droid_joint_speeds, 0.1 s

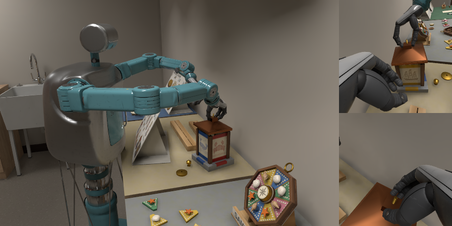R joints 99 16 -94 66 -73 46 -161, 592 40 232, -25 36 -90, 82 57 -1, 27, tips 15 27 124, 20 69 125, 4 69 125. L joints 114 67 -109 103 124 -46 2, 487 223 252, -25 -43 -87, -87 50 0, 15, tips 15 -32 124, 21 -62 125, 4 -62 125. Torso joints 306. Base. Camera 566 -1136 648, -14 94 -32, 99 14 -4

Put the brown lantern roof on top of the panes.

[0.12, 0.13, -0.35, 0.35, -0.09, -0.45, 0.01, 0.88, 0.000, 0.000, 0.000, 0.000, 0.000, 0.000, 0.000, 0.000, 0.000, 0.02, 0.00, 0.00, 0.01, 0.00, -0.01, 0.02, 0.84, 0.000, 0.000, 0.000, 0.000, 0.000, 0.000, 0.000, 0.000, 0.000, -0.006, 0.000, 0.000, 0.00]
